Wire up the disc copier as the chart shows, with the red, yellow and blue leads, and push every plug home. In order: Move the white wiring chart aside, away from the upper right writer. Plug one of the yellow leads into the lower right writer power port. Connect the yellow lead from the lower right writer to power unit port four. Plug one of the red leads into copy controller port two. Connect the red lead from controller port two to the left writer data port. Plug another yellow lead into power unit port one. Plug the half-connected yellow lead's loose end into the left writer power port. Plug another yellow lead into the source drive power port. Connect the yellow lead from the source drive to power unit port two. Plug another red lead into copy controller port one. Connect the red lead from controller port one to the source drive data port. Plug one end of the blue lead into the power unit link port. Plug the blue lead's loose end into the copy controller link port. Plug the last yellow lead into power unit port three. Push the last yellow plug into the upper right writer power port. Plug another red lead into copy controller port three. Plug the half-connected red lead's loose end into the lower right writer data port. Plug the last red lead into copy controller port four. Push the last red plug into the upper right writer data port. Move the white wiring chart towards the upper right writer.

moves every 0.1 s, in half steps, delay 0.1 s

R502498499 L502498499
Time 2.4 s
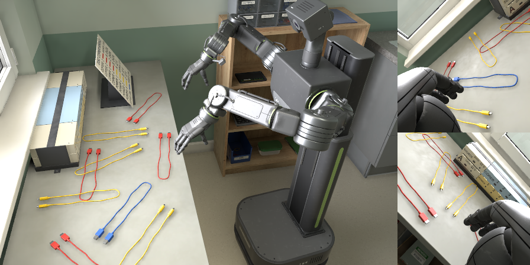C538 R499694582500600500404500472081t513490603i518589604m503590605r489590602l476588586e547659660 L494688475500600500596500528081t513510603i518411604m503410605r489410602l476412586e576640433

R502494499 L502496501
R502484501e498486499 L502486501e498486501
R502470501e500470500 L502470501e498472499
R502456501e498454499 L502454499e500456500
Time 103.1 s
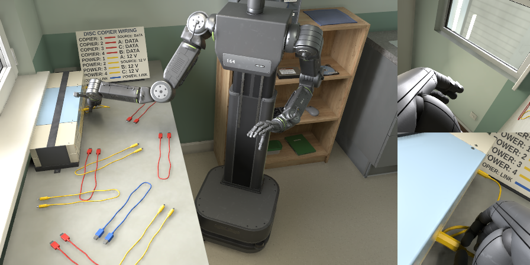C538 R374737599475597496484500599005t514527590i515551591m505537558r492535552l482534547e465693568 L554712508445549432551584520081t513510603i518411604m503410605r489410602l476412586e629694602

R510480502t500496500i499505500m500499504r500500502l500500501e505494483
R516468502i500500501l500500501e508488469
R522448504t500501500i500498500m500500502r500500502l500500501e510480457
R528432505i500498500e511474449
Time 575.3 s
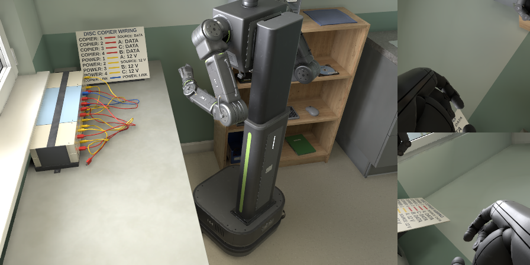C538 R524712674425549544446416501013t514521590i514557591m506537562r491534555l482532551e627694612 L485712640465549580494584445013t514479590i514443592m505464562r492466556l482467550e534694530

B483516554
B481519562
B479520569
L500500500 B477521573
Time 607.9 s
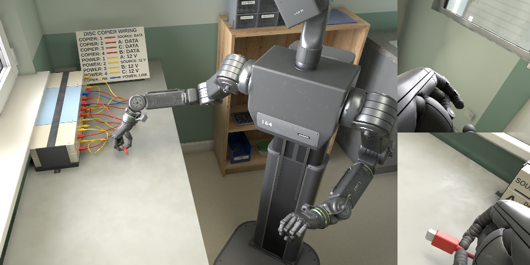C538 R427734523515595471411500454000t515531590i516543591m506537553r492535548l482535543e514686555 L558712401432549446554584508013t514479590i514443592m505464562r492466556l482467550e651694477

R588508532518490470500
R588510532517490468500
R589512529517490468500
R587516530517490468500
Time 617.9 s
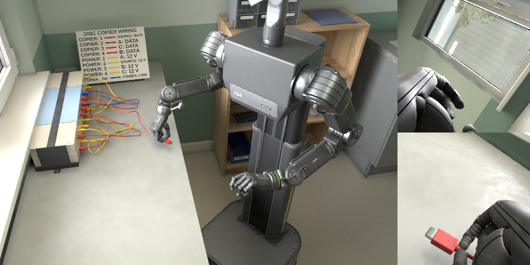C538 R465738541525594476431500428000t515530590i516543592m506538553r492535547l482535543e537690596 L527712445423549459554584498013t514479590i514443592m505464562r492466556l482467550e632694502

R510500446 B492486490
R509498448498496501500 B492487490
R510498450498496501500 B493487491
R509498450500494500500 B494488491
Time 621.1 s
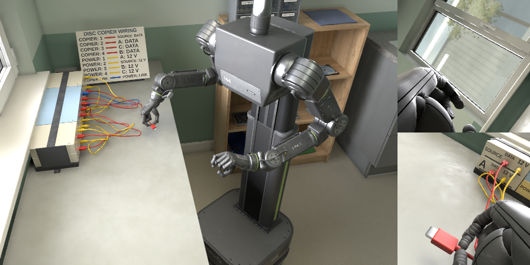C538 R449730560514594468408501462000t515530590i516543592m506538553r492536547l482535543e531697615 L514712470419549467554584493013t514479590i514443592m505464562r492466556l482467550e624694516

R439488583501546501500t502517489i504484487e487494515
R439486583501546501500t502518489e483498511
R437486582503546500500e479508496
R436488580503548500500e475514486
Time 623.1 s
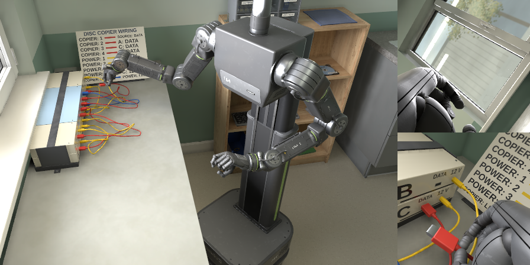C538 R387723634472595484452501588000t515531590i516543592m506538553r492536547l482535543e486698608 L514712470420549467554584493013t514479590i514443592m505464562r492466556l482467550e624695516

R429512562503546500500
R437516545503540500500
R452518528503530500500
R473512513
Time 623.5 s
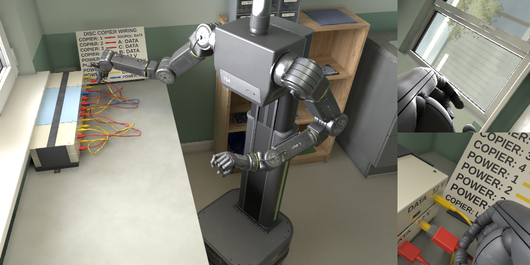C538 R374726645469595492477501597000t515531590i516543592m506538553r492536547l482535543e468688605 L514712470420549467554584493013t514479590i514443592m505464562r492466556l482467550e624694517

R491504503503508500500
hold
Rt502513492i503487490r499500499
Rt501508496i502491495
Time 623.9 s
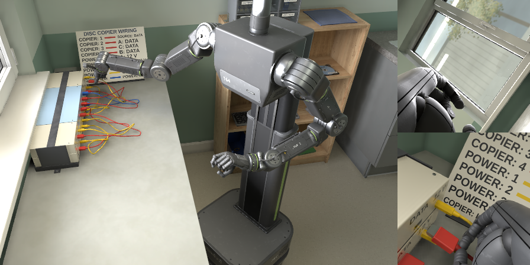C538 R372727646469595495482500598000t515531590i516543592m506538553r492536547l482535543e463684603 L514712470419549467554584493013t514479590i514443592m505464562r492466556l482467550e624694516

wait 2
Ri502491494
hold
R503498500
hold
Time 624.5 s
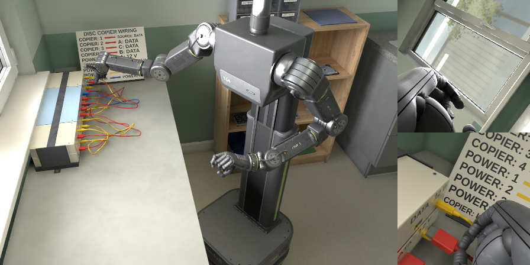C538 R372727646469595495482500598000t515530591i516543592m506538553r491536547l481535543e463684603 L514712470420549467554584493013t514479590i514443592m505464562r492466556l482467550e624694517

hold
R496496499503500500500
R489494497
R486494497501500499500
R490496499501500499500
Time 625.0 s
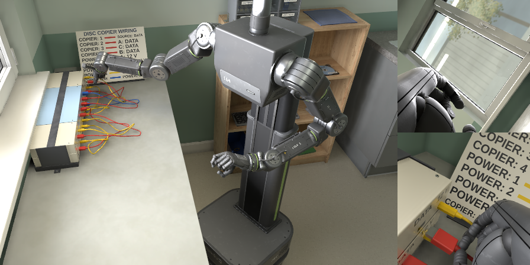C538 R370727646469595496482499598000t515530591i516543592m506538553r491536547l481535543e462683603 L514712470419549467554584493013t514479590i514443592m505464562r492466556l482467550e624694517

R493496499
R493496499
R494498497
R494498497
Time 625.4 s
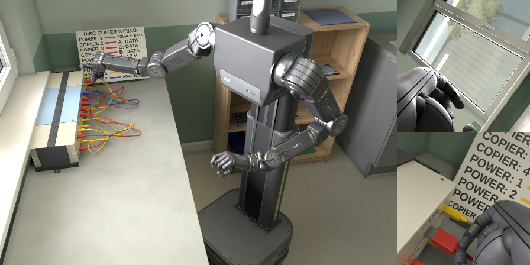C538 R368727646470595496483498598000t515530591i516543592m506538553r491536547l481535543e459681602 L514712470419549467554584493013t514479590i514443592m505464562r492466556l482467550e624694517

hold
Rt501511494i502489492
Rt502513493i503488491
Rt502514492i503486490
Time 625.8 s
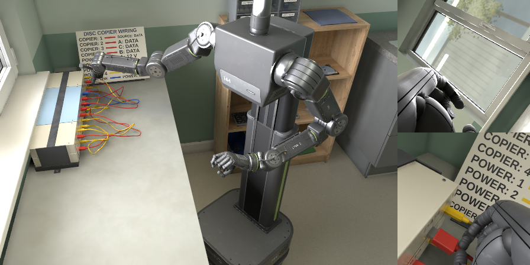C538 R368727646470595496482498598000t515530591i516543592m506538553r491536547l481535543e458680602 L514712470419549467554584493013t514479590i514443592m505464562r492466556l482467550e624694516

Rt502516490i503485488
Rt503518488i504483486
R500492497
R499490496
R499488496
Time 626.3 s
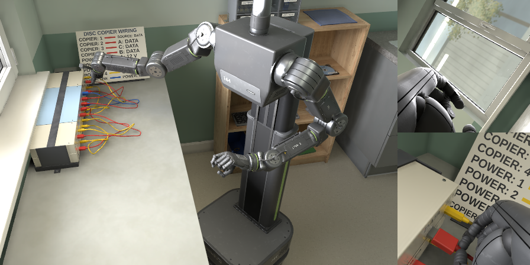C538 R368727646470595496482498598000t515531591i516543592m506538553r491536547l481535543e458680602 L514712470419549467554584493013t514479590i514443592m505464562r492466556l482467550e624694517

R496488496
R496490496
R493494496
R490496496
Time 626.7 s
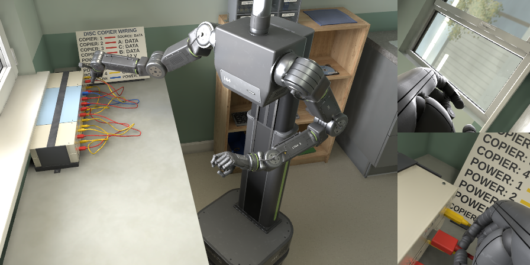C538 R368725646470595496482498598000t515531591i516543592m506538553r491536547l481535543e458680602 L514712470419549467554584493013t514479590i514443592m505464562r492466556l482467550e624694516

R487496496
R486496497
R484496496
R483496494
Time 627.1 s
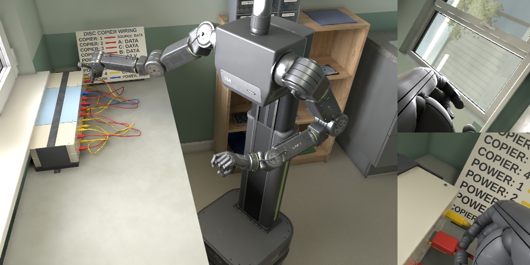C538 R367725646470595496483498598000t514531590i516543592m506538553r491536547l481535543e457678602 L514712470419549467554584493013t514479590i514443592m505464562r492466556l482467550e624694516

R484498493
hold
hold
hold
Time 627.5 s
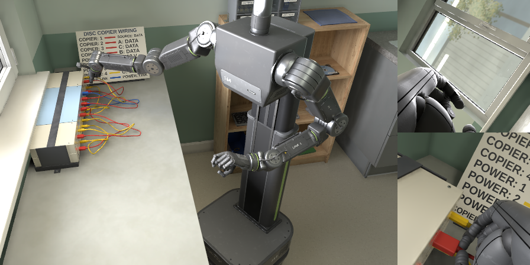C538 R366726645470595496483498598000t513531591i516543593m506538553r491536547l481535543e455676601 L514712470419549467554584493013t514479590i514443592m505464562r492466556l482467550e624694517

hold
R499496499t504516490i504485487m500500501r500500501
R504496501t502506496i501496494m499499504r501498502l501498502
R507498501t501495500i499509498m499498505r501499505l501499504
Rt501491500i498513499m500499506r500499507l500499504
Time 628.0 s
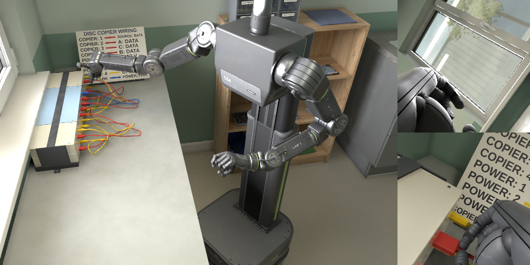C538 R366726645470595496482498598000t513531590i516544592m506537554r491535548l482535543e456677601 L514712470419549467554584493013t514479590i514443592m505464562r492466556l482467550e624694517

R506494500t501490501i498514501m500500504l500499503
R507490499i499507501r500499504l500500501
R511480500t500498500m500501503r500500502l500500501
R516468502499500499500t500497500i500503500r500500501l500500501
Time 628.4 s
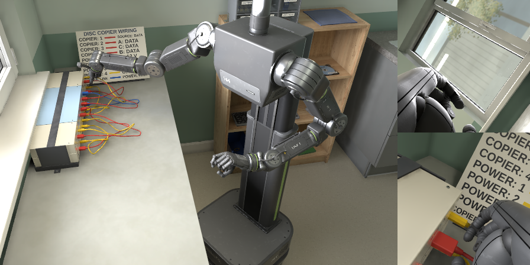C538 R366725645470595496482498598013t514521591i514558591m505536560r492534554l482533547e457678602 L513712470420549467554584493013t514479590i514443592m505464562r492466556l482467550e624694517

R530450507494498494500t499492500i499508500m500500502
R541438507490496487500t499488502i499513502l500500501
R542440509489496486500t499485507i499513507l501499502
R535446507490498487500i499511507
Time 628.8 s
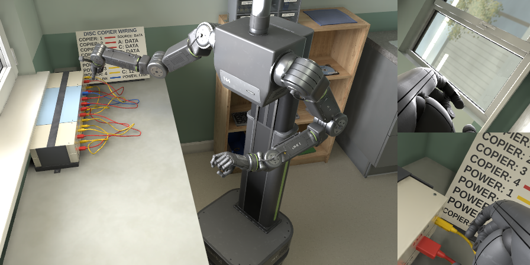C538 R371717646473596493481502598025t513514591i513565592m505537562r492534555l482533548e460681604 L513712470420549467554584493013t514479590i514443592m505464562r492466556l482467550e624694516

R525446511492498491500e475498457
R525454509492498491500t500497502e450494412
R531452506490498487500e430470389
R541436507487498482500e416424395
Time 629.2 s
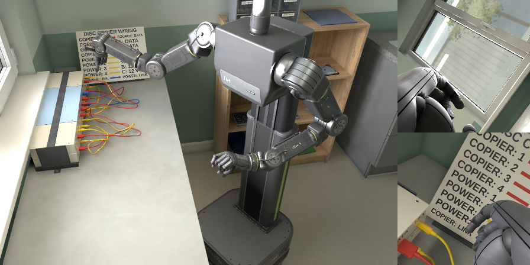C538 R376707649478597487480509598041t513503598i512576599m505536562r492534556l482532550e458681599 L514712470420549467554584493013t514479590i514443592m505464562r492466556l482467550e624694516

R549416513483496477500e410380415
R552406513480496474500e418352446
R551402515480494474500e438342480
R548398517480494474500e462340504
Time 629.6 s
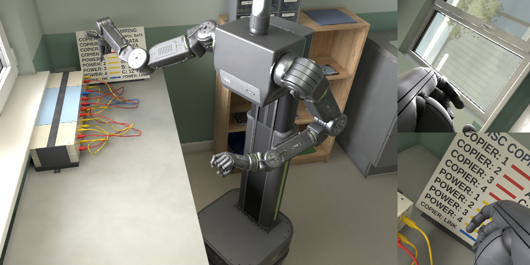C538 R384694650490597477480521596042t513502599i512576599m505536562r492534556l482532550e443663583 L513712469420549467554584493013t514479590i514443592m505464562r492466556l482467550e624694517

R544402519483494477500e479350524
R537416517486496480500e494372531 Le499498501
R527440513490496487500e501408530
R516468507494498491500e504452521
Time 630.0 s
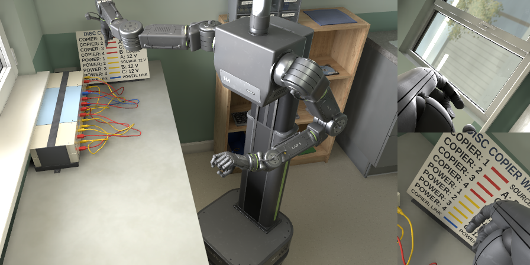C538 R392677653504594466481534592042t513502599i512576599m505536562r492534556l482532550e437636585 L514712470419549467554584493013t514479590i514443592m505464562r492466556l482467550e624694517

R507486501
hold
hold
hold
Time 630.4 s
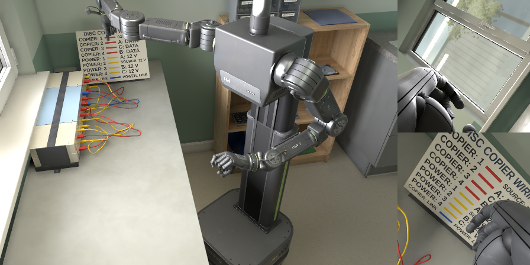C538 R394673654508593463481538591042t513502599i512576599m505536562r492534556l482532550e438630587 L514712470420549467554584493013t514479590i514443592m505464562r492466556l482467550e624695517

R507524501501492507500t499505494i500495494e499504487
R514554503504484513500t500510492i501489492e495512477
R521586504506476520500t500511493i501489494e493522473
R524606507505470523500t501509497i501490498e496528479
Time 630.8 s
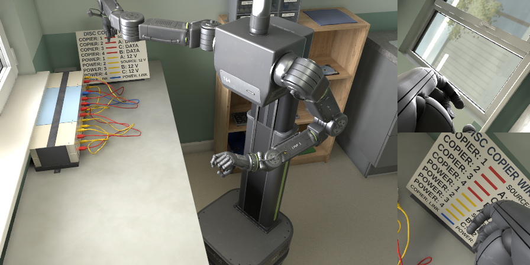C538 R395678654506593464476536590033t513508594i513570594m505536562r492534556l482532550e437631585 L514712470419549467554584493013t514479590i514443592m505464562r492466556l482467550e624694517

R525618509507466524500t501511499i501490500e499530490 Le500502500
R527622510508466526500t501510500i501489500
R527622510508466526500t501508500i501495500
R524622510508466526500i501495500
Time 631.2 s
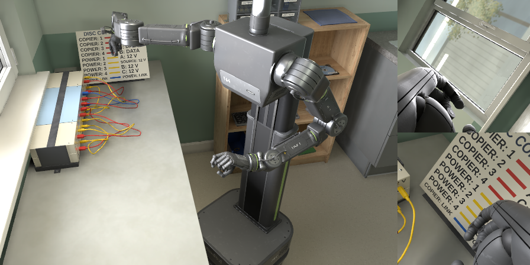C538 R398699656499595468453527584014t514521591i514557592m505536562r492534556l482532550e437636583 L513712470420549467554584493013t514479590i514443592m505464562r492466556l482467550e624694517

R521622510508466526500t500503500i500499500
R518624510507466527500t500498499i501494498m500500499r500500499l500500499
R517624511507466527500i500499499m500501500r500499500l500501500
R513618513507466527500t500500499i500499499m500500501r500500501
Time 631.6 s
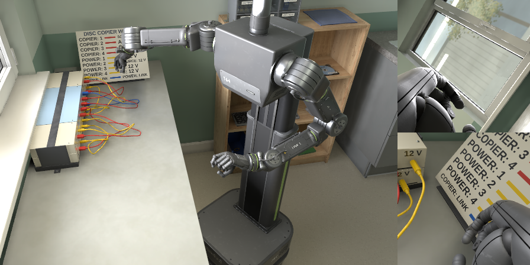C538 R402722658490595471432515572007t514525591i515553592m505536562r492534555l482532550e439646591 L514712470420549467554584493013t514479590i514443592m505464562r492466556l482467550e624694517

R507594513507472524500t501507498i501494498m500500499r500500499l500500499e542586551
R504568510506480517500t501501501i500501501m500500501r500501500l500499500e539580534
R504548504504488510500t500502500i500499500m499500500e531564517
R503536497501494504500t500499501i499504501m500500501l500500501e524548507
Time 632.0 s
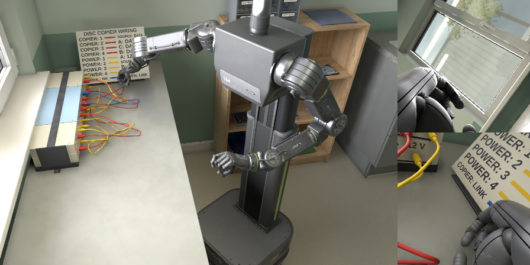C538 R403741660481594472419501559003t515527590i516548590m505537562r492534555l482533549e446660600 L514712470420549467554584493013t514479590i514443592m505464562r492466556l482467550e624694517

R502522484e510534487
R502508470e497524466
R503502452e488518442
R505498439e486518429
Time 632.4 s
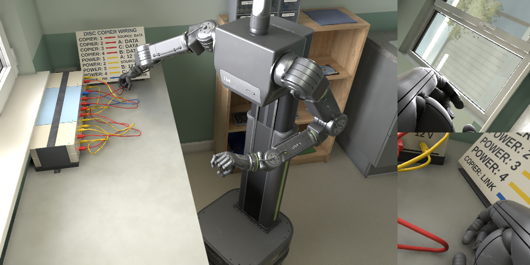C538 R403746658480594472418500557005t515527590i515552591m505537563r492534556l482533550e449667599 L514712470420549467554584493013t514479590i514443592m505464562r492466556l482467550e624694517

R503498429e489522418
R502498425e498530412
R498498421e502528411
R493498419
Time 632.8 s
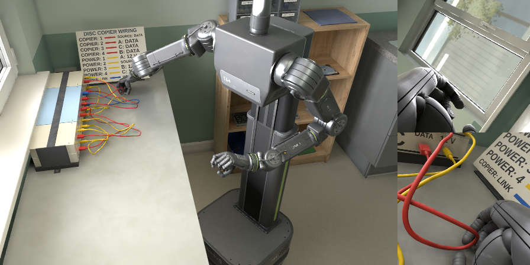C538 R404746647480594472418500557006t515527590i515552591m505537563r492534556l482533550e447671584 L514712470420549467554584493013t514479590i514443592m505464562r492466556l482467550e624694517

R486500418
R482500419
R478498421
R478498423
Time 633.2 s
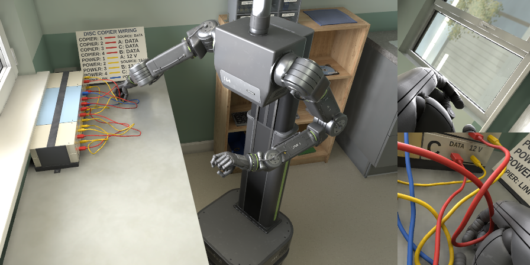C538 R401746632480594472418499557006t515527590i515552591m505537563r492534556l482533550e446672569 L514712470420549467554584493013t514479590i514443592m505464562r492466556l482467550e624694517

R476498428e496480448
R476498431e498478452
R478498438
R482496448
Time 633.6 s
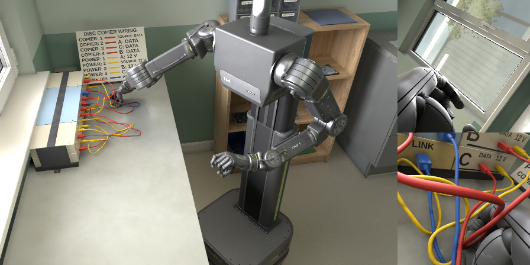C538 R397746619480594472418500557006t515527590i515552591m505537563r492534556l482533550e446669559 L513712470420549467554584493013t514479590i514443592m505464562r492466556l482467550e624694517

R493492473
R504486499
R514474517
R520466523
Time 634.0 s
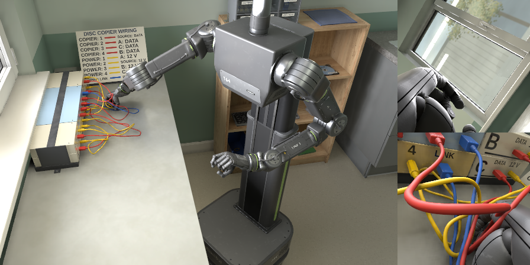C538 R395745613480594472418500557006t515526590i515553591m505537563r492534556l482533550e446667555 L513712469420549467554584493013t514479590i514443592m505464562r492466556l482467550e624694517

R517472517
R510484510
hold
hold
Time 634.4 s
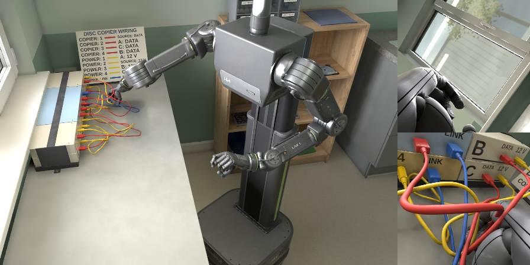C538 R397741616480594472418500557006t515526590i515553591m505537563r492534556l482533550e445666555 L514712470420549467554584493013t514479590i514443592m505464562r492466556l482467550e624694517

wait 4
R503496500
hold
hold
hold
R504500504t499495500i499505500
R510504510t499489501i499511500
R514506517t498487500i498514500
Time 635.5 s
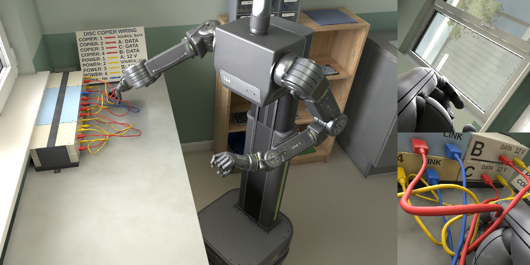C538 R397741617480594472418500557007t514525590i515554591m505537563r492534556l482533550e445666555 L513712470420549467554584493013t514479590i514443592m505464562r492466556l482467550e624694517

R517504520t498489500
R520500523i499506500e496502521
R522496528t500497500i500502500e496502521
R527490533
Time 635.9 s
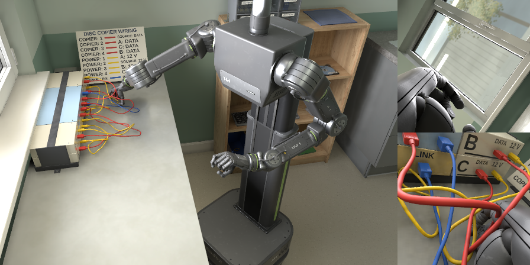C538 R400742620480594472418500557028t512512591i513567591m505537563r492534556l482533550e445667558 L513712470420549467554584493013t514479590i514443592m505464562r492466556l482467550e624694517

R528486537
R531476540
R534470543
R534460543
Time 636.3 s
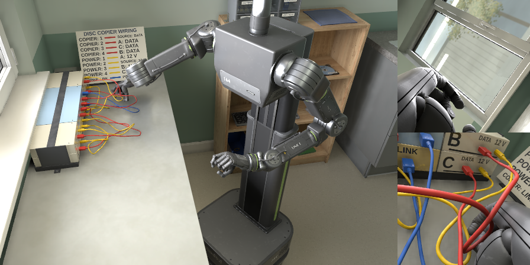C538 R404740627480594472418500557029t513511591i513568591m505537563r492534556l482533550e445668562 L513712470420549467554584493013t514479590i514443592m505464562r492466556l482467550e624695517

R534448545e488482528
R531424540
R528410537e480454522
R520430523e484460515
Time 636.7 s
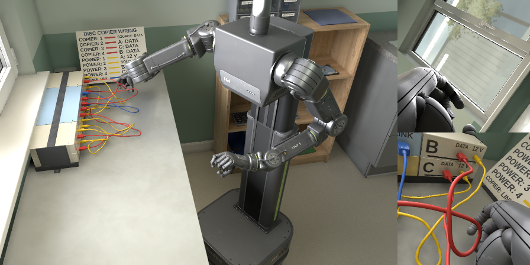C538 R410730635480594472418500557029t513511591i513568591m505537563r492534556l482533550e443665566 L513712470419549467554584493013t514479590i514443592m505464562r492466556l482467550e624695517

hold
hold
hold
hold
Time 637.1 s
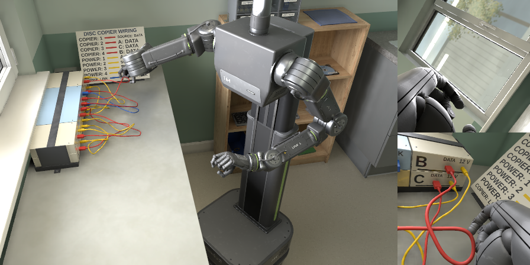C538 R412722638480594472418500557029t513511591i513568591m505537563r492534556l482533550e441660568 L514712470420549467554584493013t514479590i514443592m505464562r492466556l482467550e624694517

hold
R508500509e497496514
R517502520499502501500e496490527
R524502533e493482544
R529498538e493474552
